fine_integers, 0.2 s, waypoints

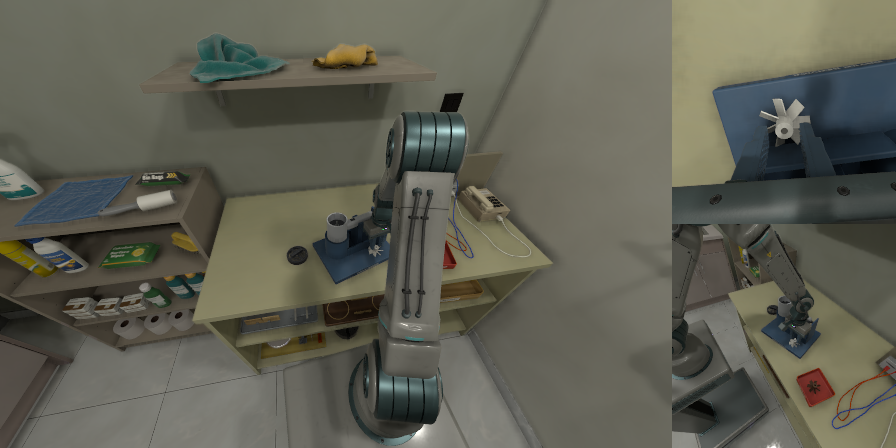R 487 -155 881, 0 0 -100, -16 99 0, 29. Camera 3 129 1523, 69 -18 -70, -25 -97 0
48650,-15485,88118,-2571,31285,-12,2938

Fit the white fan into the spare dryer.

48655,-15483,86809,-2583,31272,-15,2938
